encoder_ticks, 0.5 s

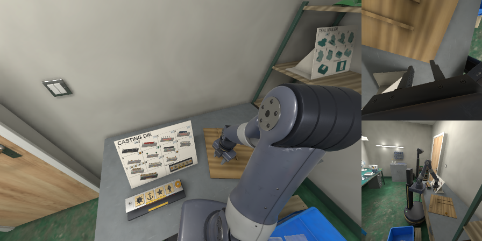R joints 0 25 115 1 40 47, 379 3 133, 0 1 -100, -75 -66 -1, 44. Torso joints 537. Base. Head 9 45. Camera 21 166 765, 70 11 -71, 16 -99 0
2049,2334,3359,2062,2500,2588,44,537,0,0,2048,2150,2560

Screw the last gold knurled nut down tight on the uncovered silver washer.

2232,2489,3132,2050,2573,1912,44,537,0,0,2048,2150,2559
